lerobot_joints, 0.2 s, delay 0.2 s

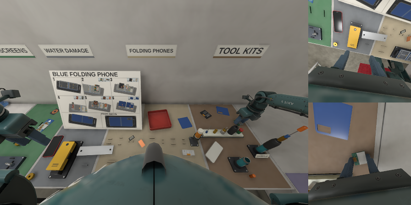R joints 84 61 -121 60 -73 57 -16, 469 -534 814, 0 0 -100, 18 -98 0, 37. L joints 123 106 -109 138 94 -104 34, 250 386 1034, 0 -1 -100, 0 -100 1, 60. Torso joints 431. Base. Head 0 46. Camera 110 0 1360, 69 0 -72, 0 -100 0
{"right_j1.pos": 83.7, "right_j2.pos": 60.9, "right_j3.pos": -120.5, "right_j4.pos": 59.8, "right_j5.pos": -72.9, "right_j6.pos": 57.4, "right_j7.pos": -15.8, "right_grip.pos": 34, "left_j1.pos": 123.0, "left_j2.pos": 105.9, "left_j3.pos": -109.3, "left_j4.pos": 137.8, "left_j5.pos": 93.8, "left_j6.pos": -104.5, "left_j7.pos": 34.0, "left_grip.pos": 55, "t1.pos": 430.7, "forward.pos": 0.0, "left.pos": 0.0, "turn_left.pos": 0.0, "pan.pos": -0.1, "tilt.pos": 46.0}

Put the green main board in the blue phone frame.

{"right_j1.pos": 94.7, "right_j2.pos": 69.3, "right_j3.pos": -120.9, "right_j4.pos": 74.2, "right_j5.pos": -80.6, "right_j6.pos": 64.6, "right_j7.pos": -7.4, "right_grip.pos": 24, "left_j1.pos": 123.0, "left_j2.pos": 106.0, "left_j3.pos": -109.2, "left_j4.pos": 137.8, "left_j5.pos": 93.8, "left_j6.pos": -104.5, "left_j7.pos": 34.0, "left_grip.pos": 55, "t1.pos": 430.8, "forward.pos": -0.1, "left.pos": 0.1, "turn_left.pos": 0.0, "pan.pos": 0.0, "tilt.pos": 45.9}
